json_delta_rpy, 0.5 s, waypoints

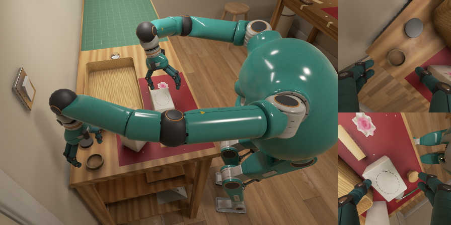R 462 -14 933, -28 9 -96, -95 12 29, 101, tips 0 -60 146, 12 59 147, -12 59 147. L 686 310 891, 0 1 -100, -44 -90 -1, 89, tips 0 54 146, 12 -52 147, -12 -52 147. Base. Camera 359 691 1542, 8 -67 -74, -99 -12 0

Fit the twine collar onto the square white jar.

{"right": {"position": {"x": -8.5, "y": 68.8, "z": 18.6}, "rotation": {"roll": -20.8, "pitch": -11.1, "yaw": 28.5}, "grip": 0.81, "thumb": {"thumb_x": 0.0, "thumb_y": -0.2, "thumb_z": -0.1}, "index": {"index_x": 0.0, "index_y": 0.4, "index_z": -0.1}, "middle": {"middle_x": 0.0, "middle_y": 0.4, "middle_z": -0.1}}, "left": {"position": {"x": 0.1, "y": -0.2, "z": 0.8}, "rotation": {"roll": 0.0, "pitch": -0.1, "yaw": 0.0}, "thumb": {"thumb_x": 0.0, "thumb_y": 0.1, "thumb_z": -0.1}, "index": {"index_x": 0.0, "index_y": -0.4, "index_z": 0.0}, "middle": {"middle_x": 0.0, "middle_y": -0.4, "middle_z": 0.0}}}
